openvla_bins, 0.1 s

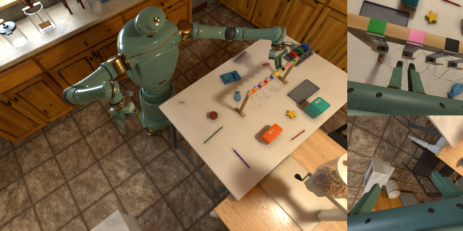R -199 51 942, 32 76 57, 92 -11 -38, 110. L 663 -310 1237, 34 75 56, -80 55 -24, 13. Base. Camera 1153, -6 -47 -88

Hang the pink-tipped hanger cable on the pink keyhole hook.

128 128 128 128 128 128 255 128 128 128 128 128 128 30 128 128 128
